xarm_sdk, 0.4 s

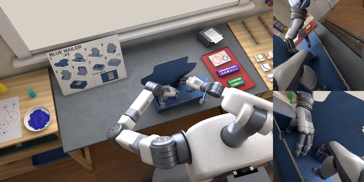R 499 -81 46, 27 22 -94, 73 59 35, 41, tips 14 19 125, 21 76 125, 4 75 125, -12 76 122, -27 78 109. L 460 34 15, 1 -2 -100, -9 100 -2, 96, tips 16 11 123, 21 -107 124, 4 -109 125, -13 -107 122, -28 -103 103. Base. Camera -97 369 1349, 44 -11 -89, -24 -97 0
right.set_servo_cartesian([499.2, -81.3, 46.3, 159.5, 0.0, 128.8])
right.set_gripper_position(366)
right.move_thumb(14.4, 18.7, 124.7)
right.move_index(21.3, 75.5, 125.5)
right.move_middle(4.1, 74.5, 125.5)
right.move_ring(-12.2, 75.6, 121.6)
right.move_little(-27.4, 77.8, 109.2)
left.set_servo_cartesian([460.2, 34.1, 14.9, -178.7, 0.5, -174.8])
left.set_gripper_position(850)
left.move_thumb(15.6, 10.5, 122.7)
left.move_index(20.9, -106.9, 123.8)
left.move_middle(3.8, -108.8, 124.8)
left.move_ring(-12.8, -107.2, 121.9)
left.move_little(-27.6, -102.8, 103.1)
base.move(0.0, 0.0, 0.0)

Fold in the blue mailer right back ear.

right.set_servo_cartesian([496.1, -88.8, 47.5, 158.9, 0.2, 129.9])
right.set_gripper_position(370)
right.move_thumb(14.5, 18.5, 124.7)
right.move_index(21.3, 75.1, 125.5)
right.move_middle(4.6, 76.1, 125.5)
right.move_ring(-12.1, 75.7, 121.6)
right.move_little(-27.0, 77.2, 109.2)
left.set_servo_cartesian([458.8, 35.1, 6.0, -180.2, -0.1, -174.9])
left.set_gripper_position(775)
left.move_thumb(15.9, 7.8, 123.6)
left.move_index(20.9, -106.4, 123.9)
left.move_middle(3.8, -104.7, 126.9)
left.move_ring(-12.7, -107.3, 121.8)
left.move_little(-28.1, -104.6, 101.7)
